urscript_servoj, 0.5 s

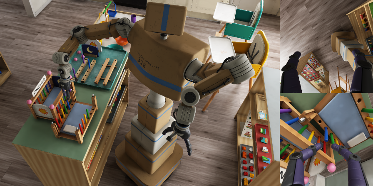R joints 64 55 -76 81 -70 -18 33, 433 -428 191, 18 -2 -98, 22 97 3, 25, tips 0 -21 146, 0 20 147. L joints -18 146 15 120 -48 37 -118, 324 373 455, 0 0 -100, 0 -100 0, 126, tips 0 75 146, 0 -74 147. Torso joints 697. Base. Camera 861 604 1439, -49 -43 -76, -69 72 4
servoj([1.1151, 0.9542, -1.3288, 1.4091, -1.2175, -0.3159, 0.5813]) # right
rq_move(205) # right
set_thumb([0.000, -0.021, 0.146]) # right
set_index([0.000, 0.020, 0.147]) # right
servoj([-0.3154, 2.5514, 0.2673, 2.0935, -0.8371, 0.6479, -2.0564]) # left
rq_move(0) # left
set_thumb([0.000, 0.075, 0.146]) # left
set_index([0.000, -0.074, 0.147]) # left
set_torso([0.697])
set_base([0.000, 0.000, 0.0000])

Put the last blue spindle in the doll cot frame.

servoj([1.1592, 0.9685, -1.3075, 1.4452, -1.2937, -0.3038, 0.6176]) # right
set_index([0.000, 0.021, 0.147]) # right
servoj([-0.3163, 2.5517, 0.2674, 2.0924, -0.8368, 0.6481, -2.0567]) # left
set_base([0.000, 0.000, 0.0002])
